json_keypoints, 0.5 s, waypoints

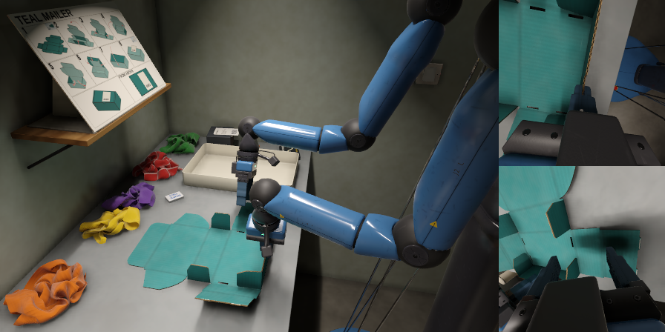R 516 -172 916, 1 38 -92, -3 -92 -38, 80. L 415 24 892, -1 -25 -97, -100 3 0, 3. Base. Camera 338 738 1548, 15 -86 -48, -98 -18 1
{"right": {"points": [514.6, -218.1, 1026.8, 517.1, -126.0, 935.0, 514.5, -218.4, 896.8]}, "left": {"points": [416.2, 53.7, 1008.2, 404.2, 24.3, 891.9, 426.7, 23.6, 892.0]}, "base": [0.0, 0.0, 0.000]}

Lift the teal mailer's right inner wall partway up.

{"right": {"points": [480.8, -274.4, 969.6, 481.9, -182.8, 877.4, 480.7, -275.4, 839.6]}, "left": {"points": [416.7, 58.5, 1013.1, 405.7, 25.7, 897.7, 425.7, 25.1, 897.7]}, "base": [0.0, 0.1, 0.000]}
